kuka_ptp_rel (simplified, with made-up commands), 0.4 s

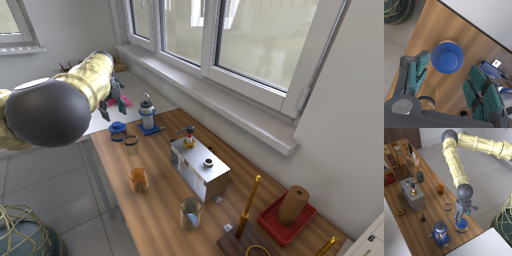R joints 113 55 70 113 101 85 -32, 679 -259 135, 0 -1 -100, 100 -6 1, 70. Torso joints 525. Camera 299 -979 572, 67 48 -56, 61 -79 4

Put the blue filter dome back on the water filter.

PTP_REL {A1 -0.59, A2 0.00, A3 -0.48, A4 0.26, A5 -0.67, A6 -0.80, A7 0.14}
GRIP(61.1)
